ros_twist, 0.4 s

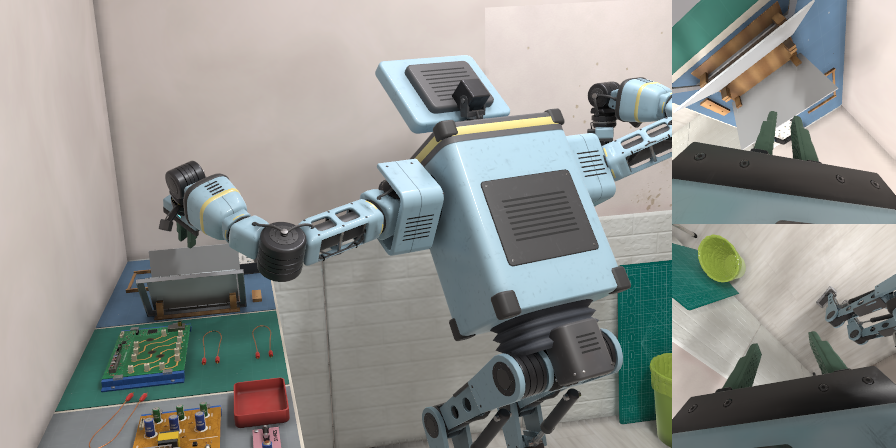R 197 -471 1027, 0 0 -100, -74 68 0, 67. L 356 694 968, 58 -5 -81, 71 51 48, 21. Base. Camera -1377 1008 1411, 90 -37 -24, -39 -92 -6

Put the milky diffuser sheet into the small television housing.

right_twist: {linear: {x: 0.000, y: 0.000, z: 0.000}, angular: {x: 0.00, y: 0.00, z: 0.00}}
right_gripper: {position: 0.067}
left_twist: {linear: {x: -0.113, y: 0.035, z: -0.029}, angular: {x: 0.36, y: -0.09, z: -0.74}}
left_gripper: {position: 0.021}
cmd_vel: {linear: {x: 0.000, y: 0.000}, angular: {z: 0.000}}
